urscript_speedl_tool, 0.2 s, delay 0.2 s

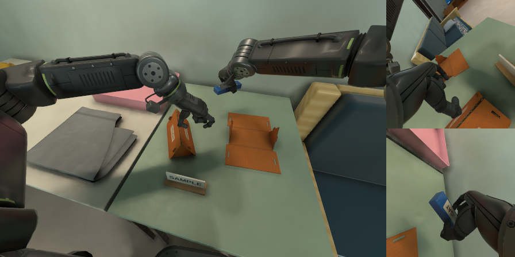R 136 316 519, 30 92 24, -46 -8 89, 17, tips 14 19 91, 14 59 91, 5 38 53, -9 35 47, -18 35 43. L 7 329 315, 1 100 0, -100 1 2, 29, tips 13 -11 91, 13 -68 91, 5 -37 63, -8 -34 56, -18 -33 50. Base. Camera 434, 0 72 69, 100 0 0

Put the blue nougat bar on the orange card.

speedl(in_tool([-0.046, -0.218, 0.018, 0.24, -0.03, 0.61]), a=5) # right
rq_move(249) # right
set_thumb([0.000, 0.000, 0.000]) # right
set_index([0.000, 0.000, 0.000]) # right
set_middle([0.000, 0.000, 0.000]) # right
set_ring([0.000, 0.000, 0.000]) # right
set_little([0.000, 0.000, 0.000]) # right
speedl(in_tool([0.000, 0.000, 0.000, 0.00, 0.00, 0.00]), a=5) # left
rq_move(163) # left
set_thumb([0.000, 0.000, 0.000]) # left
set_index([0.000, 0.000, 0.000]) # left
set_middle([0.000, 0.000, 0.000]) # left
set_ring([0.000, 0.000, 0.000]) # left
set_little([0.000, 0.000, 0.000]) # left
set_base([0.000, 0.000, 0.00])
